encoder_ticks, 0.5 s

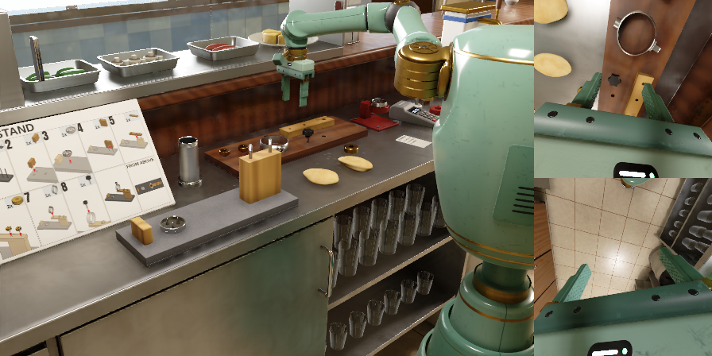R joints 4 137 5 126 154 -78 63, 335 -340 1183, 0 0 -100, 22 98 0, 110. L joints 107 1 100 88 48 97 23, 398 557 1068, -1 0 -100, 65 76 -1, 65. Torso joints 379. Base. Camera -1147 356 1557, 89 16 -43, 18 -98 1
2091,3609,2100,3476,3804,1157,2770,110,3263,2056,3184,3055,2591,3150,2308,65,379,0,0,2048

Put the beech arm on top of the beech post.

2089,3608,2099,3477,3801,1159,2770,110,3114,2115,3182,2715,2694,3155,2559,65,380,0,0,2048
